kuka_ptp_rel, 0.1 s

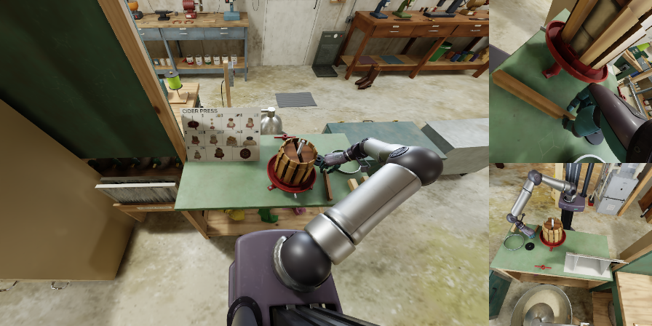R joints 58 68 25 63 8 73 -127, 487 -305 29, 0 0 -100, 18 98 0, 7, tips 15 31 124, 15 62 125, 6 43 74, -10 41 66, -22 39 60. Torso joints 696. Base. Camera 16 149 773, 59 -2 -81, -3 -100 0

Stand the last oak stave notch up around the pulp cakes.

PTP_REL {A1 0.25, A2 0.05, A3 0.17, A4 0.23, A5 0.09, A6 -0.23, A7 -0.40}
GRIP(0.7)
SET_index({index_x 0.0, index_y -1.5, index_z 0.1})
